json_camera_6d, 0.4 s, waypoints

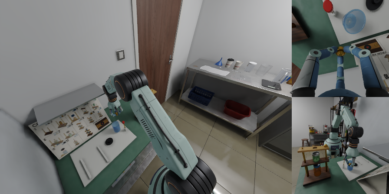R -247 136 822, -1 77 64, -100 -2 1, 20, tips 0 -17 146, 16 9 146, -16 10 146. Base. Camera 781, 0 -77 -64
{"arm": {"position": [-0.247, 0.136, 0.822], "rotation": [-0.024, 0.642, -0.766, -1.000, -0.022, 0.013], "gripper": 0.020, "thumb": [0.000, -0.017, 0.146], "index": [0.016, 0.009, 0.146], "middle": [-0.016, 0.010, 0.146]}, "base": [0.000, 0.000, 0.000]}

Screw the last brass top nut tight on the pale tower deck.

{"arm": {"position": [-0.151, 0.027, 0.790], "rotation": [0.388, 0.594, -0.705, -0.922, 0.242, -0.304], "gripper": 0.006, "thumb": [0.000, -0.003, 0.139], "index": [-0.003, -0.002, 0.135], "middle": [0.002, -0.001, 0.135]}, "base": [0.000, 0.000, 0.000]}
